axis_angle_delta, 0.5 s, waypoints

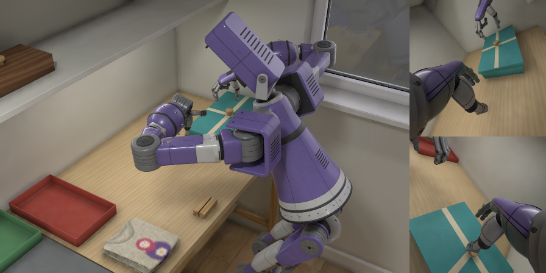R 409 -345 212, 3 -2 -100, 90 43 1, 70, tips 15 4 124, 24 89 125, 6 89 125, -10 40 66. L 427 -40 203, 3 -6 -100, -48 88 -7, 60, tips 15 -9 124, 21 -84 125, 4 -84 126, -13 -85 122. Base. Camera -440 1374 1281, 41 -73 -55, -87 -49 0

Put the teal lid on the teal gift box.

done
